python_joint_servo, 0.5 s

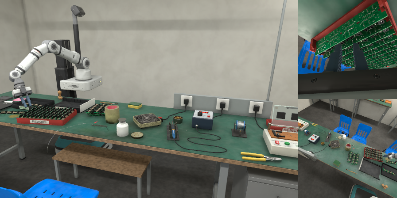R joints 100 59 67 39 55 -97, 53 -716 87, 49 -18 -85, 42 90 5, 20. Torso joints 466. Base. Camera 1226 -1849 569, -25 92 -30, 97 26 0
arm.servo_j([1.743, 1.026, 1.165, 0.685, 0.962, -1.696])
arm.gripper.move(0.020)
torso.move(0.466)
base.move(0.000, 0.000, 0.000)

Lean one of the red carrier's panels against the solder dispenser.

arm.servo_j([1.684, 0.947, 1.273, 0.471, 0.821, -1.201])
base.move(0.000, 0.000, 0.001)
